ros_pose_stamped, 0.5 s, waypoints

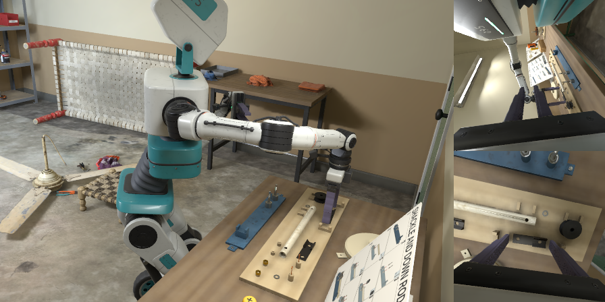R 544 -313 33, 0 0 -100, 56 83 0, 108. L 318 38 245, 5 -100 0, 0 0 -100, 24. Base. Camera -31 -1369 701, 18 91 -38, 98 -17 6
right_pose: {position: {x: 0.5441, y: -0.3135, z: 0.0330}, orientation: {x: -0.295, y: -0.956, z: 0.001, w: 0.001}}
right_gripper: {position: 0.1082}
left_pose: {position: {x: 0.3183, y: 0.0377, z: 0.2447}, orientation: {x: -0.018, y: 0.706, z: -0.708, w: 0.018}}
left_gripper: {position: 0.0243}
base: {forward: 0.0000, left: 0.0000, turn_left: 0.000}

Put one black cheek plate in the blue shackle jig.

right_pose: {position: {x: 0.5444, y: -0.3134, z: 0.0203}, orientation: {x: -0.294, y: -0.956, z: -0.002, w: 0.000}}
base: {forward: -0.0001, left: 0.0000, turn_left: 0.000}
